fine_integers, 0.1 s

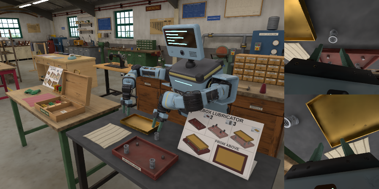R 450 -338 92, 10 2 -99, -7 100 1, 56. L 400 12 93, 34 -2 -94, 2 100 -1, 56. Base. Camera 1109 954 742, -51 -80 -32, -84 54 -2
44976,-33771,9154,-1122,30363,254,5590,39971,1194,9250,201,27896,-192,5585,0,0,0

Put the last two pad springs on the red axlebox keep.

42330,-38580,9058,-728,30763,243,5590,39999,1223,9239,205,27904,-192,5585,3,0,0
